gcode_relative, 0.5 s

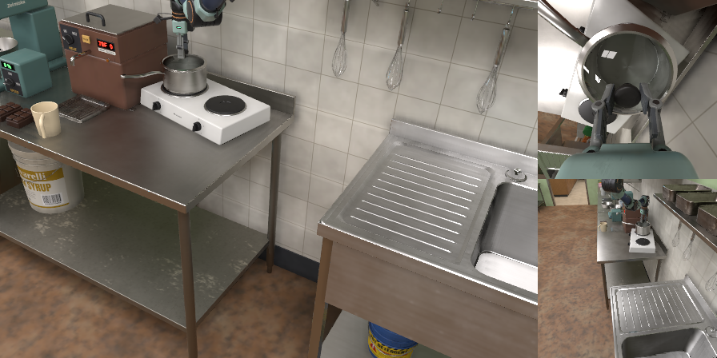R -128 579 185, 0 0 -100, 32 95 0, 39. Base. Camera -174 -1373 932, 17 81 -56, 98 -18 4

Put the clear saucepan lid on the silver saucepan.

G91 G1 X0.0 Y0.3 Z-1.2 A0.0 B0.0 C0.0 S65.1
